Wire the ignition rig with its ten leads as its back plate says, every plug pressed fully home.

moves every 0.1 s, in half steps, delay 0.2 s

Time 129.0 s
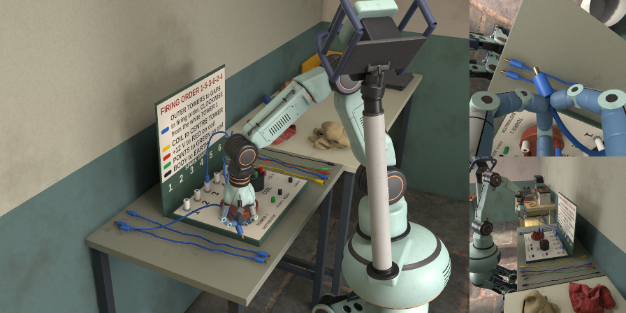C528 R503725573494599510414490549004t500491631i512505633m492501633e575618595

R526484623537520531500
R525488624540520531500
R522492627541520529500
R513502616537518522500
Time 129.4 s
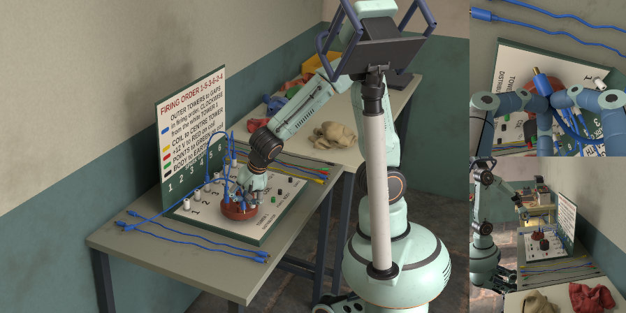C528 R508720600474590535428458555004t500491631i512505633m492501633e591613602

R504512605533514518500
R494520592523510511500
R487524579511506505500
R486524572
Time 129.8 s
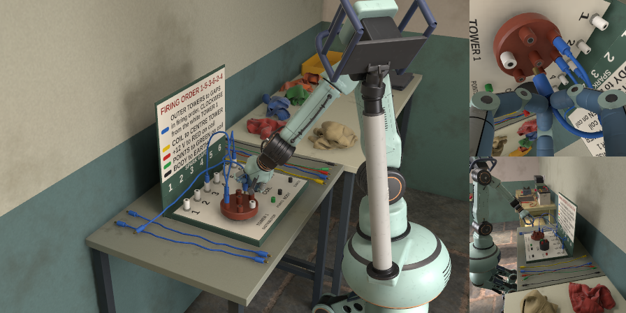C528 R511720622466575557442435550004t500491631i512505633m492501633e592613603

R485526567
R487522554503500500500
R489516540
R495508523
